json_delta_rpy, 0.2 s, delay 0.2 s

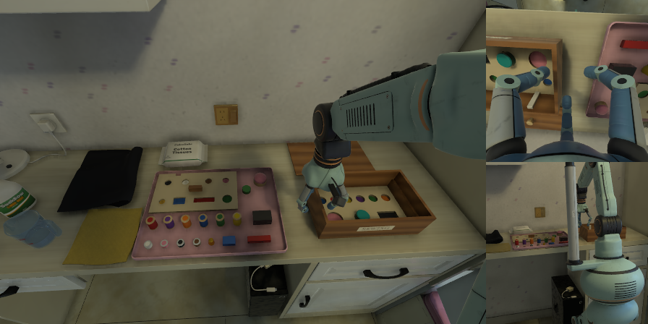R 391 -6 116, -4 -6 -100, 46 88 -7, 61, tips 0 -39 146, 34 19 147, -33 19 146. Base. Head -3 46. Camera 56 206 617, 70 -3 -72, -5 -100 0

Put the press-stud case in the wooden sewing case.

{"arm": {"position": {"x": 1.3, "y": 45.7, "z": -11.2}, "rotation": {"roll": -0.5, "pitch": -0.7, "yaw": -0.4}}}
